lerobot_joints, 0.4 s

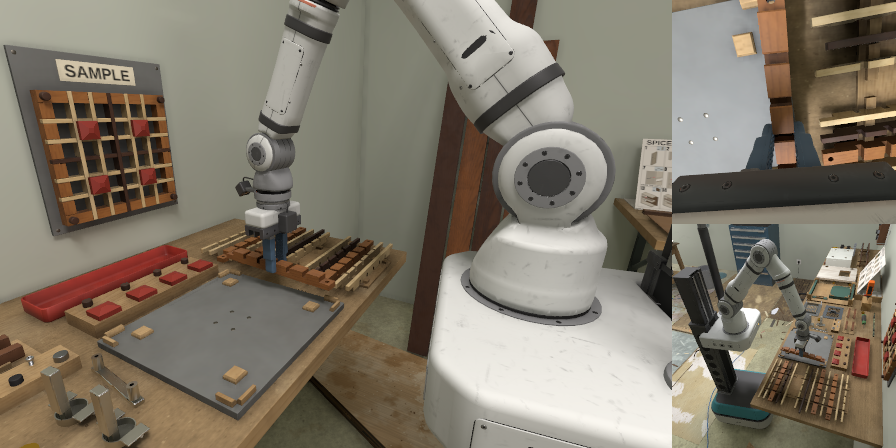R joints 12 34 122 0 25 1, 491 -92 62, 0 0 -100, -22 -98 0, 21. Torso joints 530. Base. Camera 163 480 361, 31 -90 -31, -94 -33 1
{"j1.pos": 12.1, "j2.pos": 33.6, "j3.pos": 121.9, "j4.pos": -0.2, "j5.pos": 24.6, "j6.pos": 0.8, "grip.pos": 20, "t1.pos": 529.8, "forward.pos": 0.0, "left.pos": 0.0, "turn_left.pos": 0.0}

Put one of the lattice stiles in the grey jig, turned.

{"j1.pos": 11.1, "j2.pos": 35.8, "j3.pos": 122.3, "j4.pos": 0.7, "j5.pos": 21.7, "j6.pos": -3.2, "grip.pos": 0, "t1.pos": 529.8, "forward.pos": 0.2, "left.pos": 0.0, "turn_left.pos": 0.0}
